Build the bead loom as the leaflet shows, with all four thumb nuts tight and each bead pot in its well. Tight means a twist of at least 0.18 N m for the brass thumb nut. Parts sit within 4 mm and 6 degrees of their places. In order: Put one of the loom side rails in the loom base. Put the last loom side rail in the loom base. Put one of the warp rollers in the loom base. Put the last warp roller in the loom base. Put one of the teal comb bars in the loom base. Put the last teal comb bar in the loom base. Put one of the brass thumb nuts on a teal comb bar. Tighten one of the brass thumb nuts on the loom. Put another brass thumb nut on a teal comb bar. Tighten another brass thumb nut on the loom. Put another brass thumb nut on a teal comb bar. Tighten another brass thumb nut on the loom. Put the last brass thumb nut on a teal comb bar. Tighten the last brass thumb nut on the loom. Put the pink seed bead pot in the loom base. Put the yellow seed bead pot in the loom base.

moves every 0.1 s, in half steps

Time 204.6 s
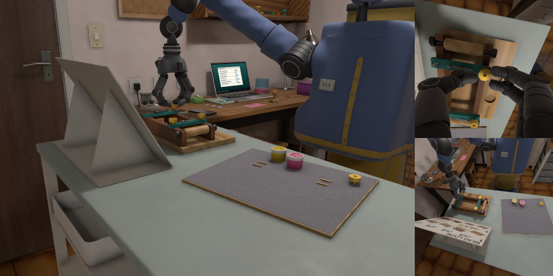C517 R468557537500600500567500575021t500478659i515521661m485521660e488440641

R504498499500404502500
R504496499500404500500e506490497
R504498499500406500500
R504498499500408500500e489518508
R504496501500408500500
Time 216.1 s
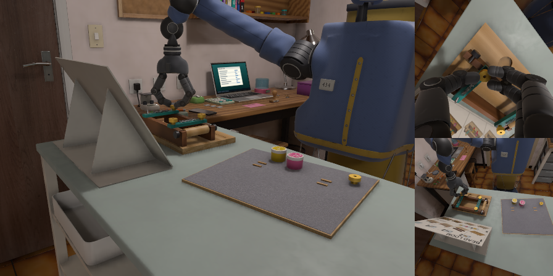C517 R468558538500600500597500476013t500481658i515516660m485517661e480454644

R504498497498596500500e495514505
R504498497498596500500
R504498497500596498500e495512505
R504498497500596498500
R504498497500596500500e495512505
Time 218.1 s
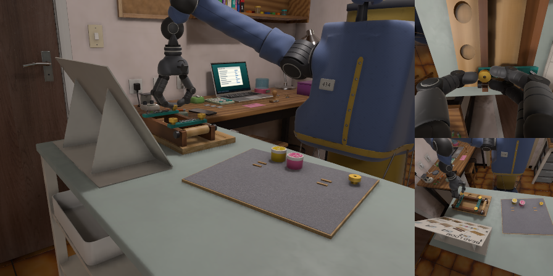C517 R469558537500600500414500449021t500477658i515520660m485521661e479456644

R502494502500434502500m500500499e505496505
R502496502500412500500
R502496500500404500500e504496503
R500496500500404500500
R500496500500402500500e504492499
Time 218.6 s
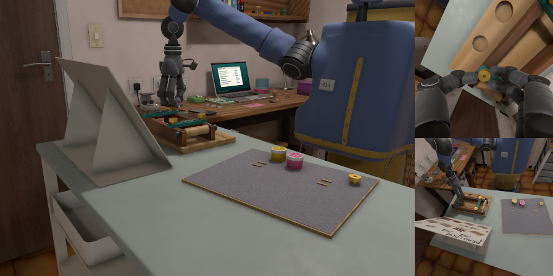C517 R469557538500600500468499405021t500477658i515521661m485521660e481454645

R500498500500402502500
R502498500500404502500e504494497
R502498500502404500500
R502496498502402500500e504492497
R502496498500402502500
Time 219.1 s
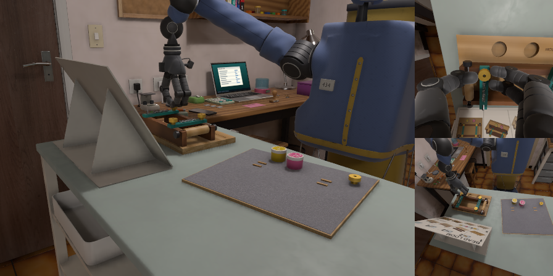C517 R468557538500600500563500423021t500477658i515521661m485521660e482451644

R502496500500404502500e504494501
R502496500500404500500
R502496498500402500500e504492497
R502498498500402500500
R504498497500404502500e506490497
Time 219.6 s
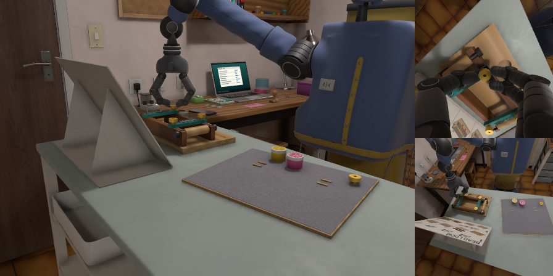C517 R468557537500600500600500503021t500477658i515521661m485521660e483448643

R504498497500404502500
R504496497500402500500e506490497
R504496499502402500500
R504496499500404502500
R504498499500404500500e504494501
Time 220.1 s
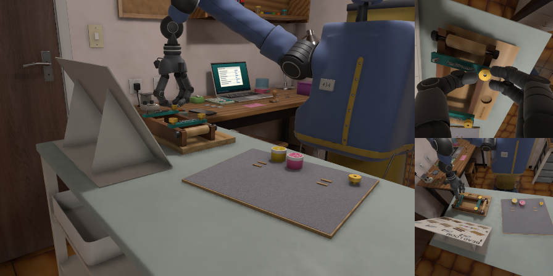C517 R468557537500600500559500581021t500477658i515521661m485521660e485445642

R504498499500402500500
R504496499500402502500e508488497
R504498499500404502500
R504498499500404500500e506490497
R504498499500402500500
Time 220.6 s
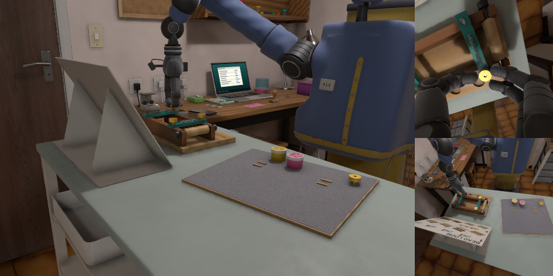C517 R468557537500600500481500598021t500477658i515521661m485521660e487441641

R504498501500404500500
R504500501500426500500
R504500499500452500500e487524506
R504500499500476502500
R502500502500492500500
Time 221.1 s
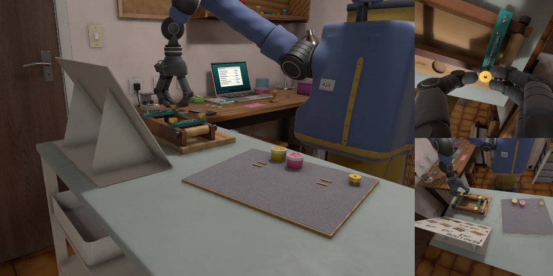C517 R469558537500600500423500564021t500477658i515521661m485521660e487443642

hold
Rt500502500i500497499m500498500
Rt500505500i500494499m500495500
hold
Ri500495500m500495500
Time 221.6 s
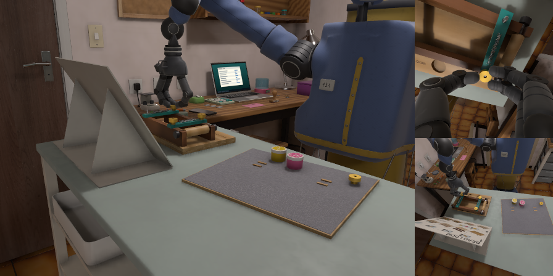C517 R469558537500600499423500564015t500480658i515518660m485518660e487443642

Rt500499500i500499500m500499500
Rt500504497i500495497m500496497
Rt500509494i500492495m500492495
Rt500511494i500490495m500490495
hold
Rt500511494i500489494
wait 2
R502498498500540500500
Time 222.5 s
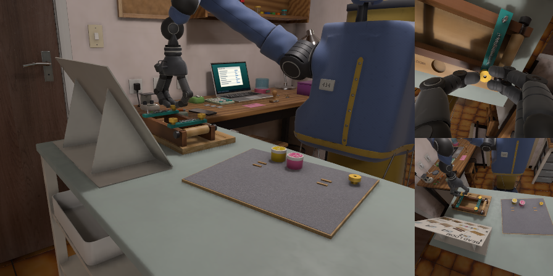C517 R469558537500600500423500564013t500481658i515518660m485517660e487443642

R502498498500580500500
R502498498500596500500
R502496498500596500500e490516503
R502496500500596500500
R502496500500598500500e491514505
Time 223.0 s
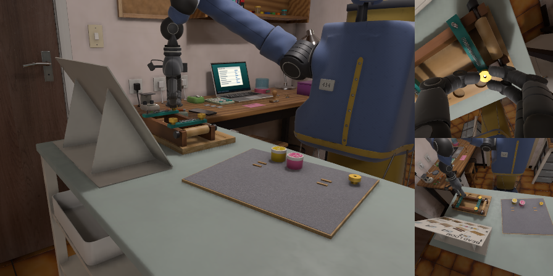C517 R468558537500600500504500600013t500481658i515518660m485517660e484447642

R502496500500598500500
R502496500500596500500e493514505
R502496500500596500500
R502496500500596502500e493514505
R504496499500596502500
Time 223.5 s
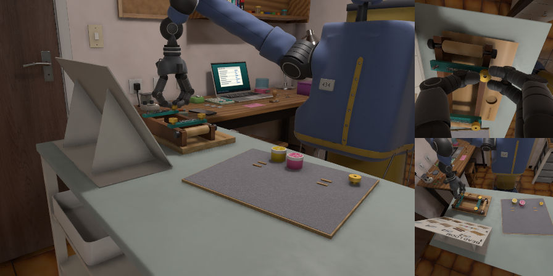C517 R468558537500600500581500559013t500481658i515517660m485517660e482450643

R504496499500596500500e493514505
R504496499498596500500
R504496499498596500500e495514507
R504496499500596500500
R504496499500596500500e494512503
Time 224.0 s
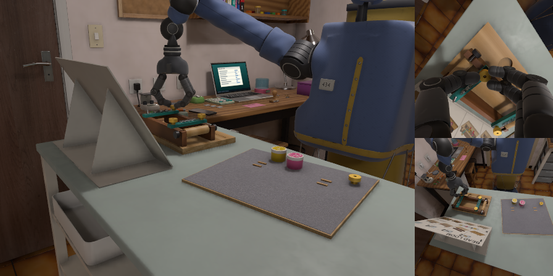C517 R468558538500600500596500473013t500481658i515517660m485517660e481453644

R504496499500592500500
R504496499500578500500
R504496499500562500500e496508503
R504496497500546500500
R504496497500536500500
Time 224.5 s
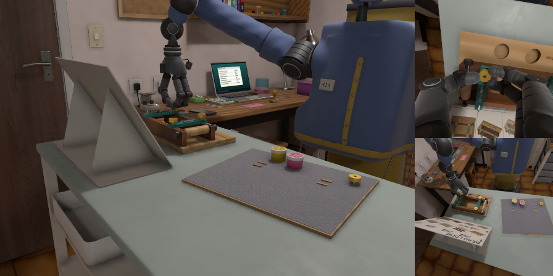C517 R468558538499600500566500425013t500481658i515517660m485517660e480454644

R504496497498534500500
R504496497498532500500
R504496499500532500500e498504502
R504496497500532500500
R504496497500532500500
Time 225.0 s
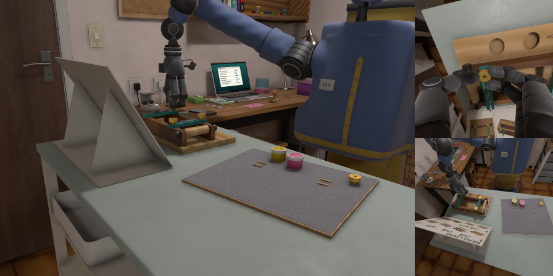C517 R468558538499600500537500407013t500481658i515517660m485516660e480455644

R504496499500532500500
R504496499500532500500
R504496497500532500500t500511494m500490494e501500504
R504496497498534500500e508486503
R502496500498530500500e512480502
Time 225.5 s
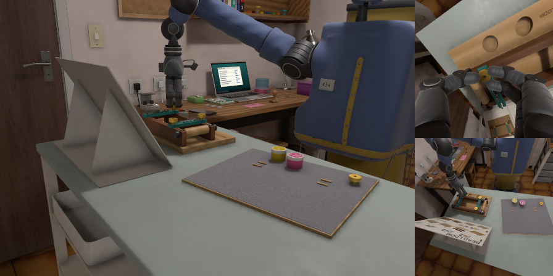C517 R468558538499600500508500400012t500481658i515516660m485517660e480454644

R502496500500522500500
R502496498500516500500
R502498498500512500500
R502498498500510500500
R502496498500512500500
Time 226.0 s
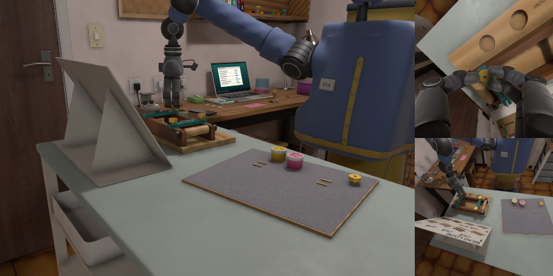C517 R468558538500600500495500400012t500481657i515516660m485517660e481452644

R502498498498512500500
R502498500498512500500e501502504
R502496500500500500500e498504502
hold
hold
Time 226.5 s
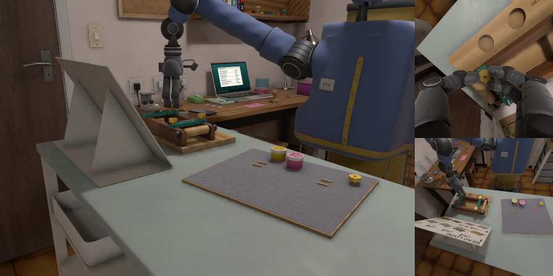C517 R469558538500600500492500400012t500481657i515516660m485517660e481453644

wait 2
Rt500509496i500492495m500490494
Rt500504499i500497499m500496498
Rt500499500i500501500m500501500
Rt500498500i500502500m500502500
Rt500496500i500504500m500504500
Rt500495500i500505500m500505500
Rt500497500i500505500
Rt500498501
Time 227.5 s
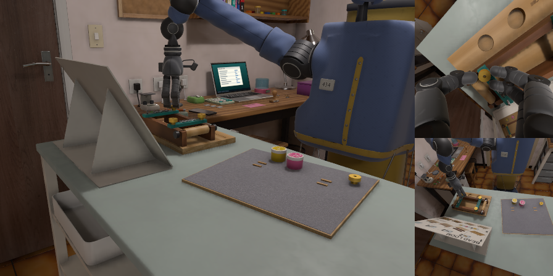C517 R468558538500600500491500400023t500476658i515522660m485522660e481453644

hold
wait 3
R518468484500490500500
R537446463500480500500
R564458435500468502500e507458443
R584488414502456500500e501460417
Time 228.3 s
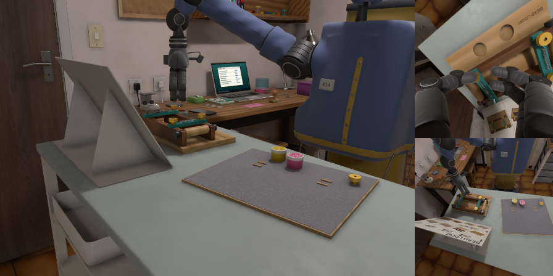C517 R476551530499600500506500400024t500476659i515522660m485522660e482447637

R592504403502448500500e497466404
R592506403500448500500e499472401
R592504405498448498500e501476401
R594504405498448498500e506478396
R594506403500448498500e508482392
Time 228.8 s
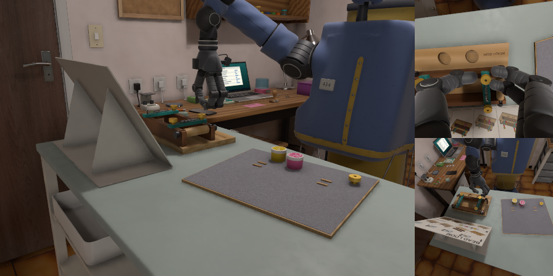C517 R500552504499600501551501414024t500476659i515523660m485522660e484436608

R592508401500448498500e512486390
R592512401498448498500e516488389
R592514403498448498500e522492388
R592516405498448498500e526496388
R592516403498450498500e531498387
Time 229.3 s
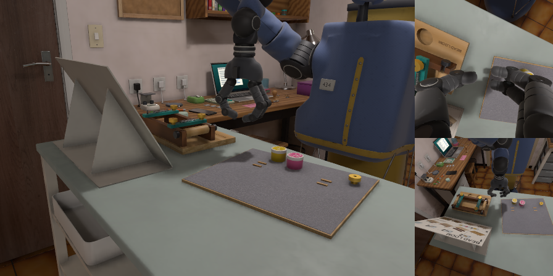C517 R524556478499600501586501448024t500476659i515523660m485522660e492432575

R592514403498450498500e537500386
R592516403498448498500e544504387
R592516403498448498500e550506389
R594516403498448498500e556508390
R592516403498450498500e563508393
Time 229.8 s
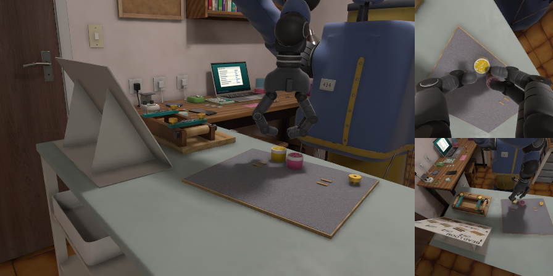C517 R549561452499600501600501494024t500476659i515523660m485522660e506431544

R592516401498450498500e567510396
R590516401498448500500e573512400
R590516405498448500500e576514405
R582514415498456500500e572514418
R567510429498464498500e562512435
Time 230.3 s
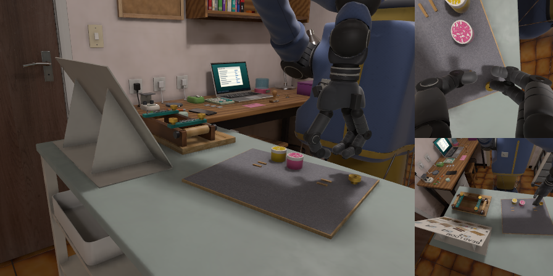C517 R573565427499600501592500539024t500476659i515523660m485522660e528433517

R546508450498474498500
R528504468498482500500
R514500484
hold
hold
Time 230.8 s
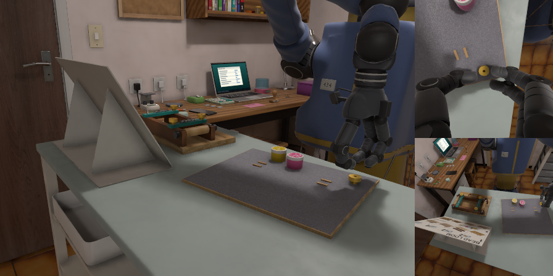C517 R580567419499600501586500552024t500476659i515523660m485522660e536434510

hold
hold
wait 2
R500498502
hold
hold
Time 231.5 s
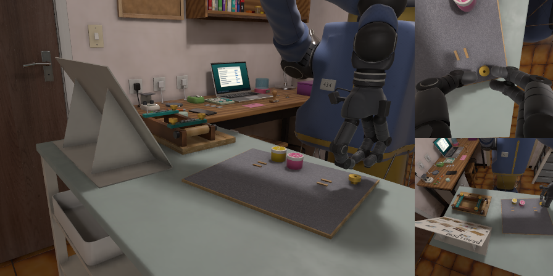C517 R579567419500600500586500551024t500476659i515523660m485522660e535434511

hold
R500520500
R500538498
R500536498
R500522500
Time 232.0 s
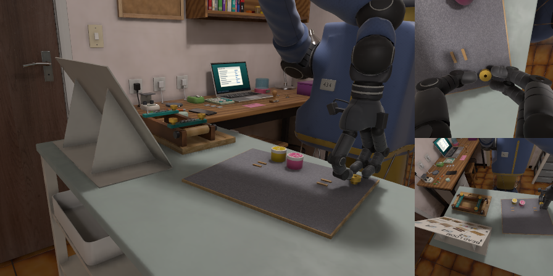C517 R579574419500600501586500551024t500476659i515523660m485522660e534438508

R502508502498500500500
hold
hold
Rt500506500i500496500m500495500
Ri500495500
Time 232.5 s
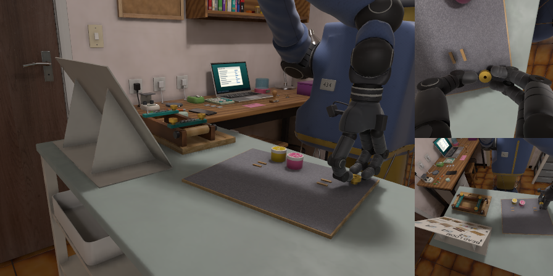C517 R579574419500600500586500551020t500478659i515521660m485521660e533438508

Rt500506500i500495500m500495500
Rt500501500i500495500m500498500
Rt500502498i500497499m500496498
Rt500507495i500495496m500492495
Rt500509494i500495496m500491495
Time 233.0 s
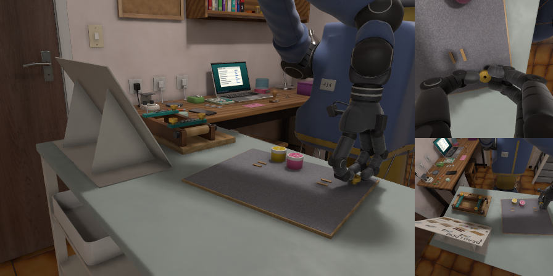C517 R579574419500600500586500551014t500481658i515516660m485519661e533438508

Rt500506497i500497498m500493496
Rt500506497i500496498m500492496
hold
hold
R502472502t500506498i500496499
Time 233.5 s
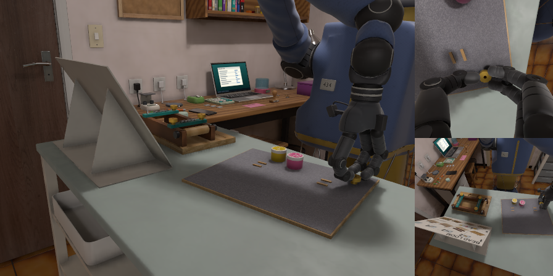C517 R579574419500600500586500551013t500481658i515516659m485519661e533438508

R497446504500498500500e505470524
R473430524500486500500e496454547
R447434545500472500500t500505497e479450567
R422454565500460500500e462454580
R407476577502452500500t500506497i500496498m500491496e454462583
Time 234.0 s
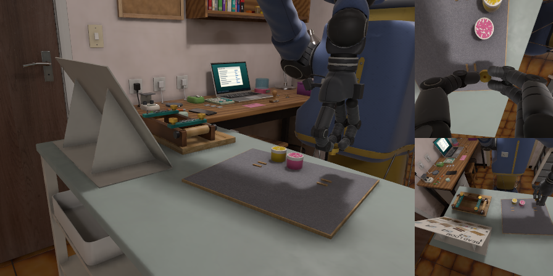C517 R566560430500600499571501570013t500481658i515516660m485519661e529426523

R402488582502448500500t500507497e455468585
R404488579502448500500t500507496e459470586
R406488581502450500500t500508496i500495497m500490495e465472585
R406488579502450500500e469474585
R404490579500448502500t500507497i500495498e473476582
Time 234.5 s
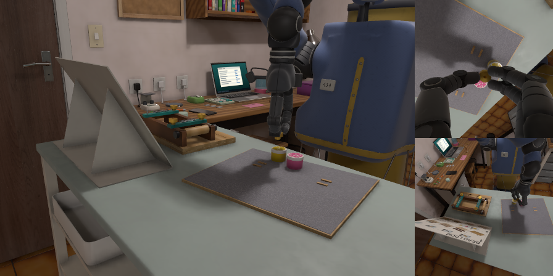C517 R539557451500600499530500595013t500481658i515516660m485519661e518418547

R404488579500448502500e469482583
R404486579502450502500e437514587
R404488579502450500500e413540592
R402490580502448500500i500496498e416546594
R404488579502448502500e429542592
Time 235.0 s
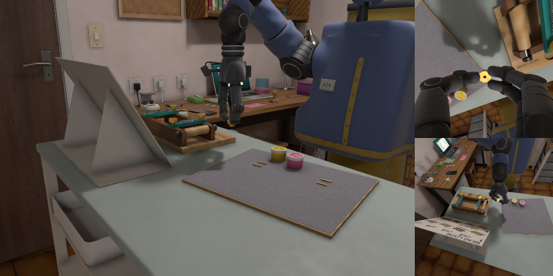C517 R512555473501600499482501598013t500481659i515516660m485519661e501422573

R408488579502450502500e435546589
R408488579502450502500e437552591
R404488579501448504500e441558590
R402490580503448504500t500507497m500491496
R404490579502450502500
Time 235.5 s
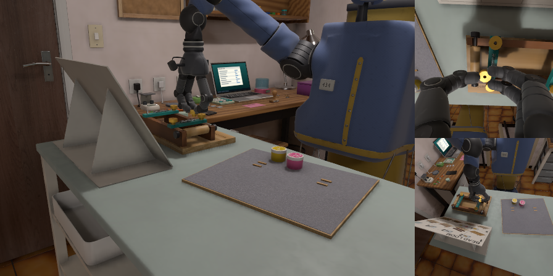C517 R485553495501600499438501579013t500481659i515516660m485518661e486434600

R405488577502450502500t500506497i500497499
R404490579502450502500e479532573
R404492579502448502500e479536569
R403496577500450502500e492522562
R411496572501454504500
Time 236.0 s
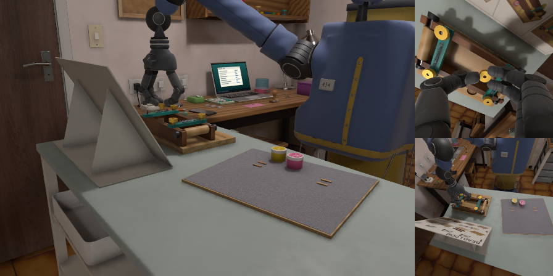C517 R461552515502600499411502546013t500481659i515516660m485518661e483440620

R429498558503462504500
R449502541503472504500m500492495
R469502522502484502500
R483500512502492502500
Rt500505498i500498499m500492496
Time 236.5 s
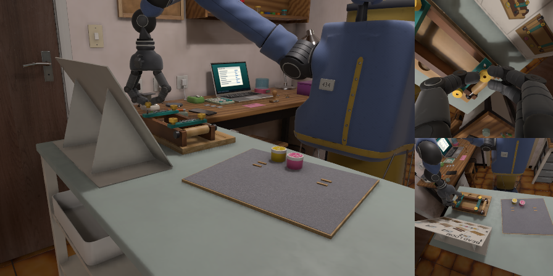C517 R448553525501600500403501524013t500481659i515516660m485518661e483441627

Rt500504498i500499499m500493496
R504496499500500502500
hold
hold
hold
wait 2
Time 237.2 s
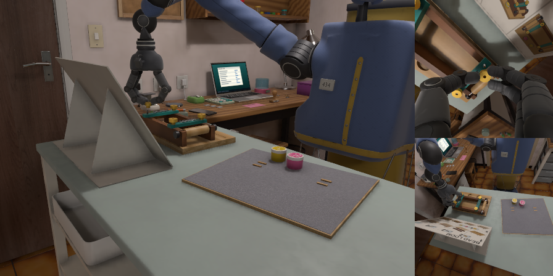C517 R448553525500600500403500524013t500481659i515516660m485518661e483441627

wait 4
R504496497
hold
hold
hold
R502496498
R503496494
R503498490
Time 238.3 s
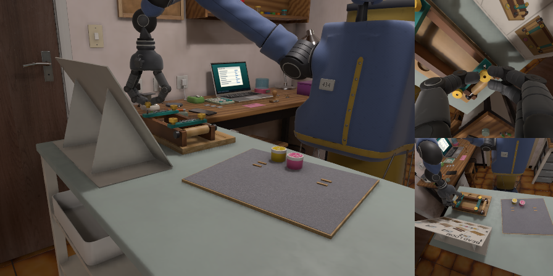C517 R448553524500600500403500524013t500481659i515516660m485518661e483441626

R502498488
R500498488
R501498490
R501500494
R502500498
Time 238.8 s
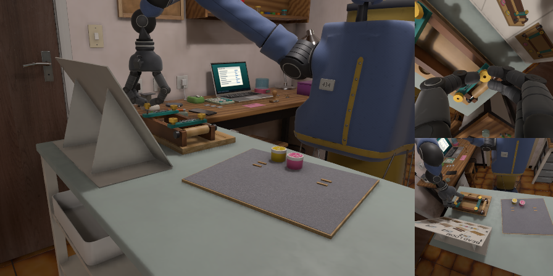C517 R448553522500600500403500524013t500481659i515516660m485518661e483441623

R502502500
R504504501
R504508501
R502508500i500500501e496506499
R502508500e496506499
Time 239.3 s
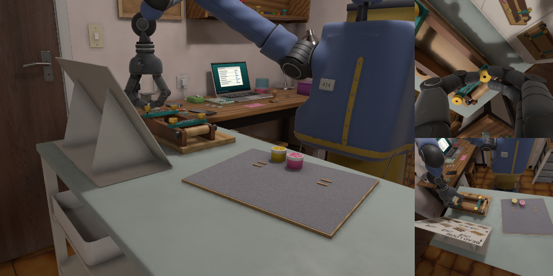C517 R448556522500600500403500524013t500481659i515516660m485518661e482442623

R502506500e496508499
R502504500e496506501
R502496500t500505498i500498499m500491496e496504499
hold
hold
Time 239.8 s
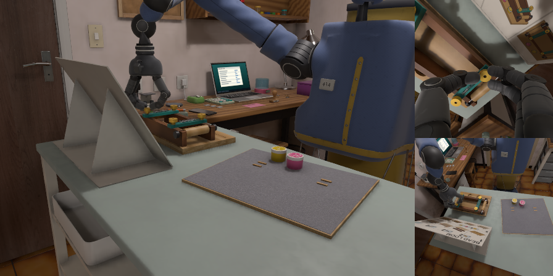C517 R448557522500600500403500524013t500481659i515516661m485518661e482442623

hold
Rm500491495
hold
R504498499500502500500
R504498497500532500500e485528506
R502498498498570500500
R502498498498592500500t500505497i500497498
R502498498500598500500e486522500
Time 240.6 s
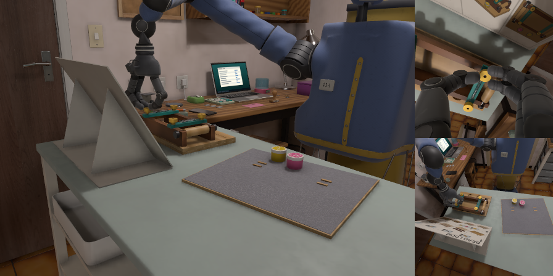C517 R448557522500600499422500562013t500482659i515516661m485519661e479448625

R502498498502596500500
R504498497500596500500
R504498499500596500500t500506497e488522504
R504498499500596500500i500496498m500490495
R504498499500598500500e490518499
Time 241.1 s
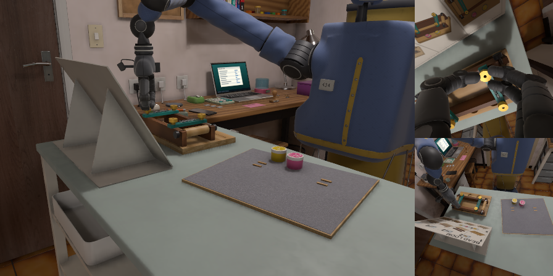C517 R447557522500600500491500600013t500482659i515516661m485519661e476452625

R504498499500598500500
R504498499500596500500
R506498499500596500500e490518501
R506498499500596500500
R506498499500596500500
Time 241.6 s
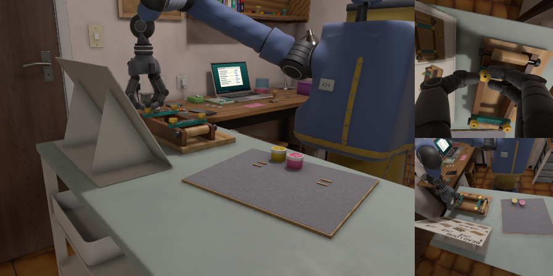C517 R447557522500600499579500562013t500482659i515516661m485518661e474456627

R506498499500596500500e492516497
R506498497500596500500
R506498497500596500500
R506496497500596498500e492516497
R506498497500594498500e497504496
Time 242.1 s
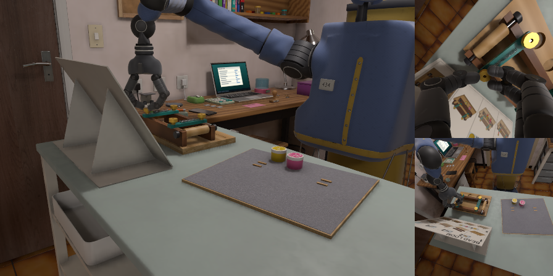C517 R447557523500600500597500477013t500481659i515516661m485518661e473460628

R506498497500592500500e499500496
R506498497500594500500
R506498497500596500500e494512499
R504498497500594498500e506488497
R504498497500590498500e508484497
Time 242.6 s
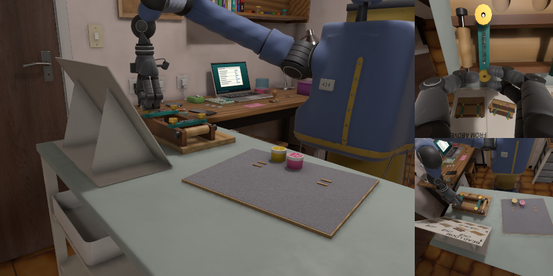C517 R447557523500600500544500410013t500481659i515515660m485518660e473459627

R504498497500590500500
R504498497500592500500e492514503
R504498497498594500500
R504498497498594500500e492516503
R504498497500590500500e504494497
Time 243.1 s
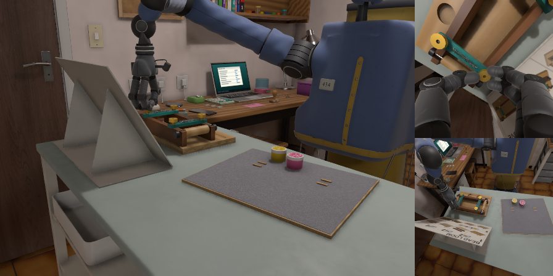C517 R448557523500600500461500408013t500481659i515515660m485518661e473460627

R504498497500590500500e507486495
R504498497500594500500
R504498497500582500500t500503499i500499500m500496498e498502500
R504498497500556500500t500499500i500499500m500499500e508484497
R504498497500532502500t500498500i500502500m500502500e510480499
